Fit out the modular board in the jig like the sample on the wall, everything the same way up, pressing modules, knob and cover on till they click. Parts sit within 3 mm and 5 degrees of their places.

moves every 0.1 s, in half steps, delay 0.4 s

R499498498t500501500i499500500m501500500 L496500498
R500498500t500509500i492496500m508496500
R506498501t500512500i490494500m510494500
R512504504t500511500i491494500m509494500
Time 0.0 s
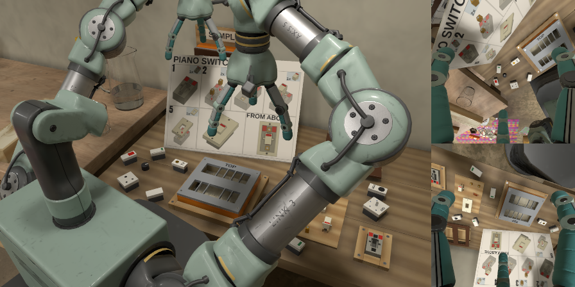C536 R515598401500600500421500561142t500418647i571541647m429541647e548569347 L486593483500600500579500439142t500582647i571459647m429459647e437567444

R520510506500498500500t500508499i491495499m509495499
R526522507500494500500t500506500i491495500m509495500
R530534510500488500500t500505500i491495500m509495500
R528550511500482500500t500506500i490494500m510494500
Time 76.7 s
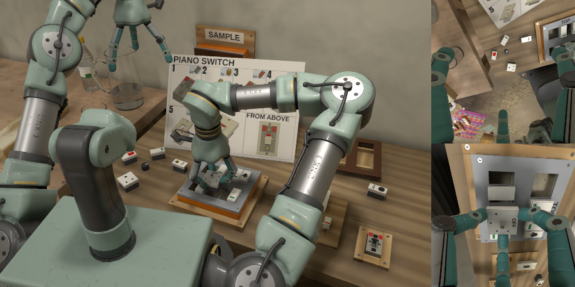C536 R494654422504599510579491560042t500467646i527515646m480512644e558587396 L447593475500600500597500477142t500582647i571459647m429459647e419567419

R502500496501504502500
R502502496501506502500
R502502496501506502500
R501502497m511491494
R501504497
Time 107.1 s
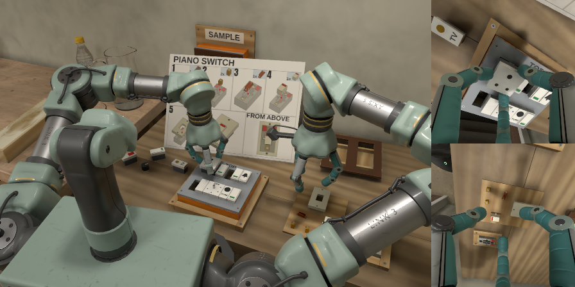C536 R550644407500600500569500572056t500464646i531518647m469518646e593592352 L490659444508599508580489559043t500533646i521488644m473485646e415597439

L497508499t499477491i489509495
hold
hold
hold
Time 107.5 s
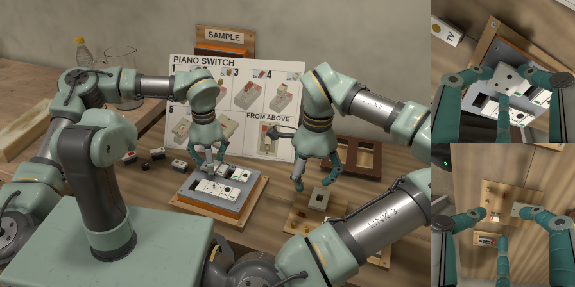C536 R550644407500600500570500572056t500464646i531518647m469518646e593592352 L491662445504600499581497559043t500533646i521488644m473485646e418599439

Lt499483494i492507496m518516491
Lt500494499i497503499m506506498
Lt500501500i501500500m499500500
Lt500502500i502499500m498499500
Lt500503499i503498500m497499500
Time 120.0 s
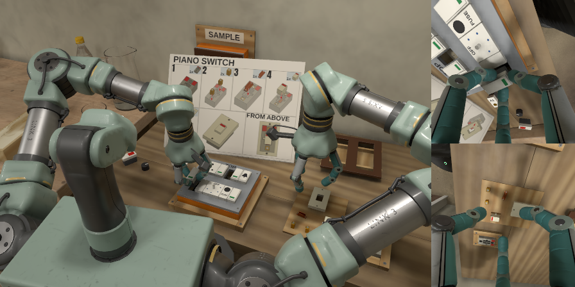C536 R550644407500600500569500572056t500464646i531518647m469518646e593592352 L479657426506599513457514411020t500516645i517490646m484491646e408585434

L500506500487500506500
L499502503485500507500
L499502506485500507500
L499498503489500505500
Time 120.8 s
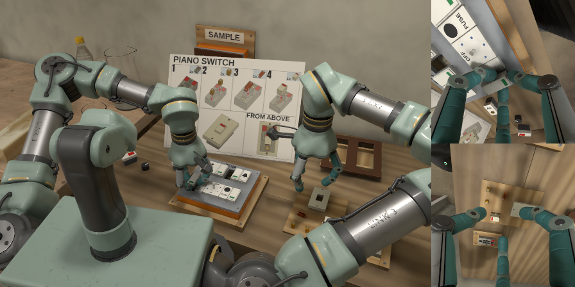C536 R550644407500600500569500572056t500464646i531518647m469518646e593592352 L479660425502600506457506410020t500516645i516490646m484491646e410589436

Lt500497499i495502498m505502498
Lt500501500i501500500m499500500
Lt500502500i502499500m498499500
Lt500503500i502498500m497498500
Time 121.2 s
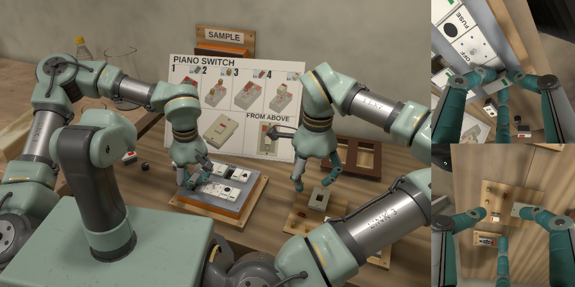C536 R550644407500600500569500572056t500464646i531518647m469518646e593592352 L479660426501600503457503410020t500516645i517490646m484491646e410589436

Lt500504500i503498500m497498500
Lt500509500i507496500m493496500
Lt500509500i506497500
hold
Lt500503501i502499501m498499501
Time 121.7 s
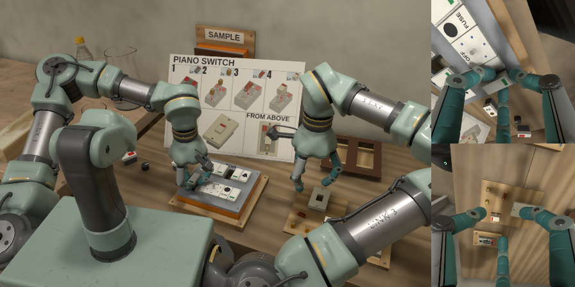C536 R550644407500600500569500572056t500464646i531518647m469518646e593592352 L479660426501600503457503410026t500519646i519489646m481489646e410589436

hold
hold
L500476504t500495500i496502500m504502500
L503458508m505503500
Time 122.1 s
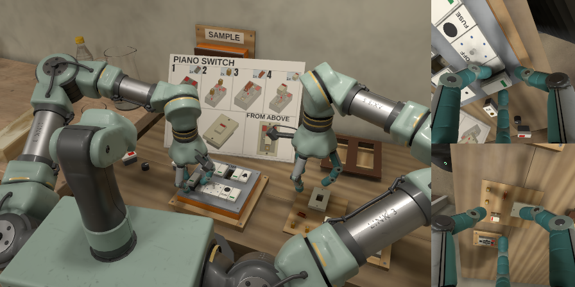C536 R550644407500600500569500572056t500464646i531518647m469518646e593592352 L479660426501600503457503410042t500529647i525485646m475485647e410589436

L506456513498500501500t500494500i496503500
L506474513495500503500t500495500i496503500m505503500
Lt500495500i496502500m505503500
L499498506t500495500i496502500m505503500
Lt500495500i496502500m505503500
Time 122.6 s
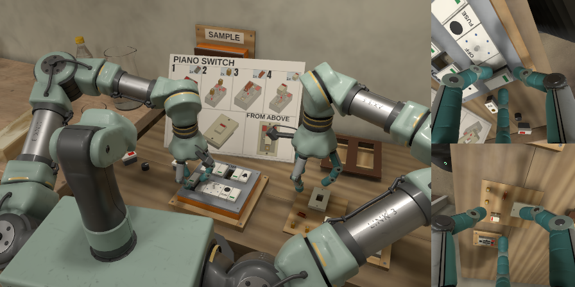C536 R550644407500600500569500572056t500464646i531518647m469518646e593592352 L480656427501600503457503410033t500524647i522487646m478488647e410587435

L497498499t500495500i496502500m505503500
L497498499t500495500i496503500m505503500
L498500501t500495500i496503500m505503500
Lt500495500i496503500m505503500
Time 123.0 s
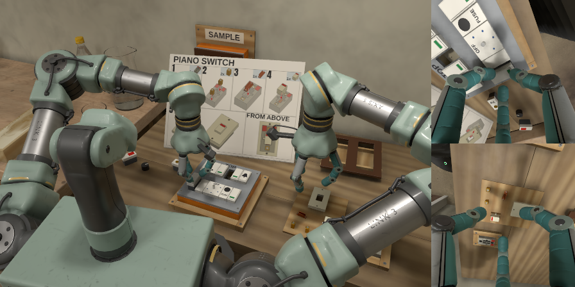C536 R550644407500600500570500572056t500464646i531518647m469518646e593592352 L481655428500600500457500410022t500518647i517490647m484491647e411587434

Lt500495500i495502500m505503500
Lt500495500i495502500m505503500
L498500497t500495500i495502500m506503500
L498504497t500495500i495503500m505503499
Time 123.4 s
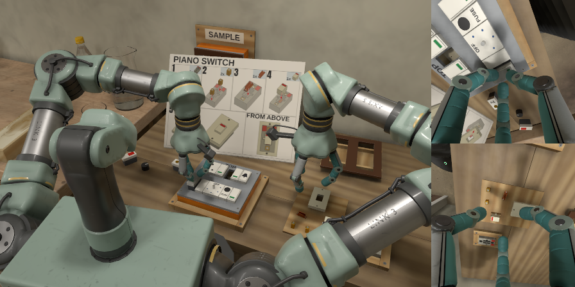C536 R550644407500600500569500572056t500464646i531518647m469518646e593592352 L481655429500600500457500410010t500512647i513493647m489494647e411587435

L498508497i495503500
L498510497t500497498i497502498m505503497
L498510497t500490495i490506494m512507493
L496514498t500481489i479512484m523513483
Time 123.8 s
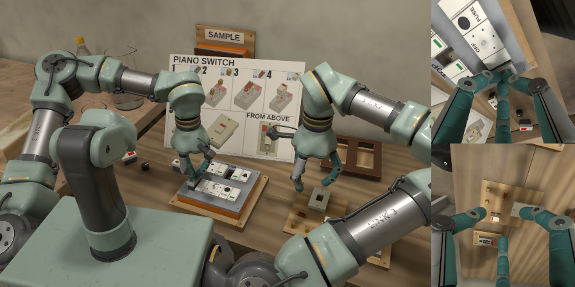C536 R550644407500600500569500572056t500464646i531518647m469518646e593592352 L481655429500600500457500410001t500507648i508495647m494496648e411587435

L498518497t500472481i469518472m533519470
L498524497t500473481i469518472
L499522498m532520470
L499522498
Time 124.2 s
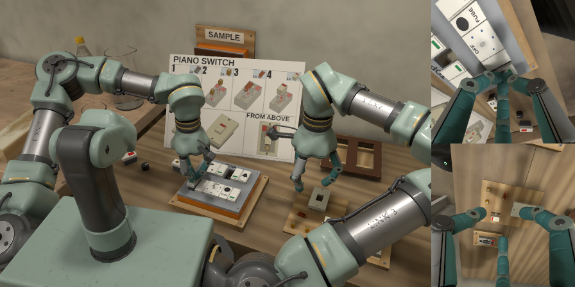C536 R550644407500600500569500572056t500464646i531518647m469518646e593592352 L481656428500600501457501410000t500506647i506496647m495496647e411588435

L499528498
L499532498
L499536498
hold
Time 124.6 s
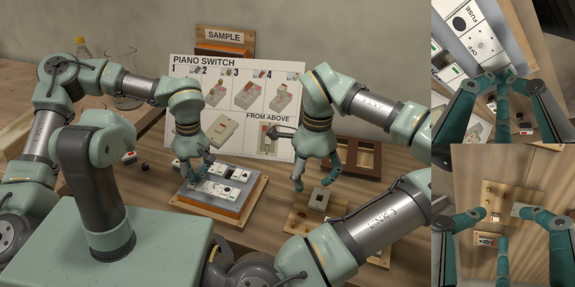C536 R550644407501600500569500572056t500464646i531518647m469518646e593592352 L480659428500600501457501410000t500505647i506496646m495496647e412589436

L499530498
hold
hold
L499516498t500475482i470518473m531519471
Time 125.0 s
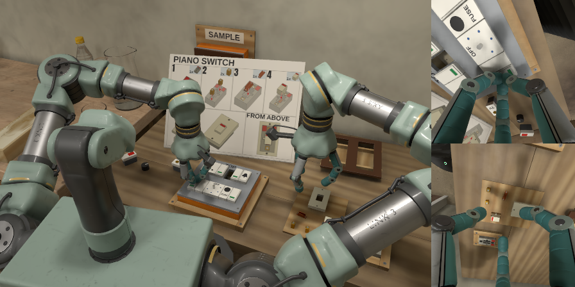C536 R550644407501600500569500572056t500464646i531518647m469518646e593592352 L480660428500600501457501410000t500505646i506496646m495496646e412590436

L497502499t500487490i482511484m520513483
L486478508t500512499i506497497m494498497
L471454521500496500500t500525500i523487500m476487500
L439446545500486500500i525485502m474485501
L409456566500476500500t500522501
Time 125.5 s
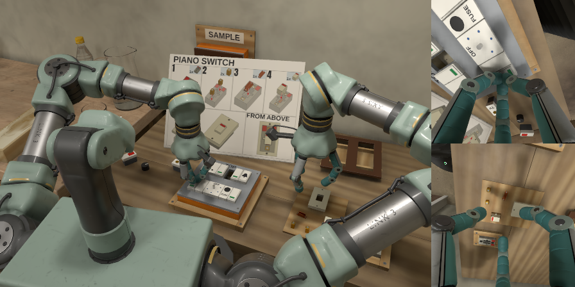C536 R550644407501600500569500572056t500464646i531518647m469518646e592593352 L480660428500600501457501410000t500505646i506496646m495496646e412590436

L389478586500468500500i510494501
L382490595500466500500
L382496597500464500500
L381498596500464500500
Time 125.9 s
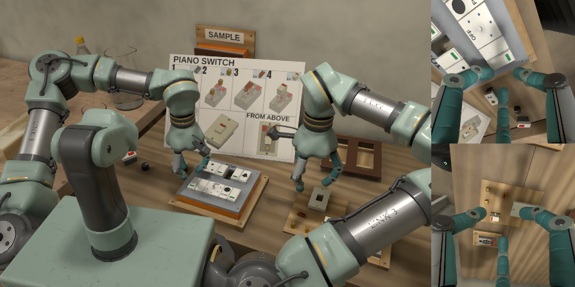C536 R550644407500600500570500572056t500464646i531518647m469518646e593592352 L473653435499600500462500407046t500530646i528484646m473484646e403586434

L379502594501464502500
L381508593503464501500
L388522589501466502500
L400536579500470500500
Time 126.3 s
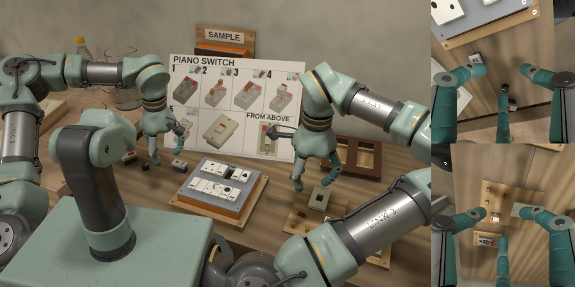C536 R550644407500600500569500572056t500464646i531518647m469518646e593593352 L454652451500600500482500402056t500536646i531482647m469482647e386588433

L424552559500478500500
L449560539501486502500
L472554520503492501500
L488540507
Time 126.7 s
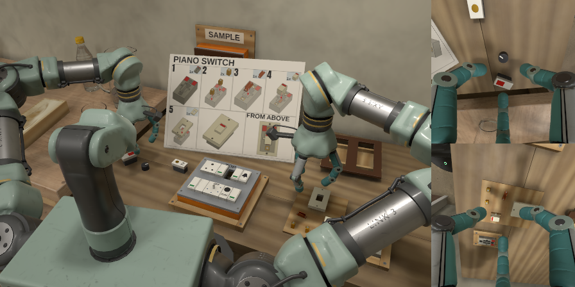C536 R550644407500600500569500572056t500464646i531518647m469518646e593593352 L435655466500600500501500400056t500536646i531482647m469482647e374592431

hold
L501508497
hold
hold
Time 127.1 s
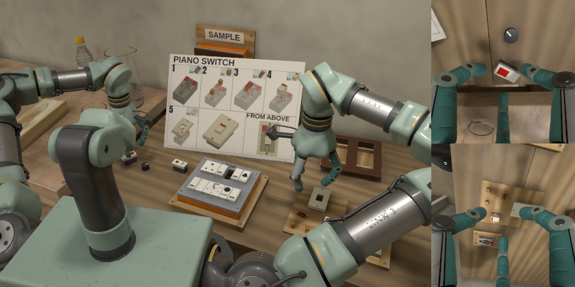C536 R550644407501600500569500572056t500464646i531518647m469518646e593593352 L429665471500600500508500400056t500536646i531482647m469482647e371598432

hold
hold
L499508498t500492500i493504500m507504500
L499520498t500489500i490506500m510506500
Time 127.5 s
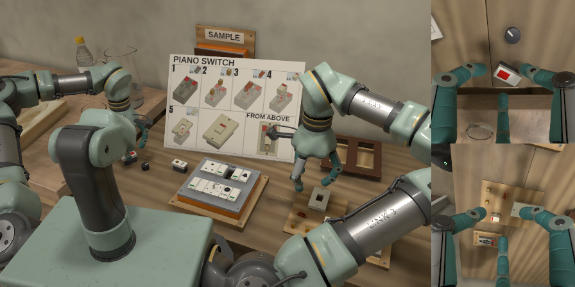C536 R550644407501600500569500572056t500464646i531518647m469518646e593592352 L429666471500600501508501400056t500536646i531482647m469482647e370599432

L499526498500502500500t500489500i490506500m510506500
L499522498t500489500i490506500m511506500
L499512498t500498500i496502499m504502499
L499504498500500500500t500493498i491505496m509505496
L499500498t500499500i499500500m501501500
Lt500494499i493504498m507504498
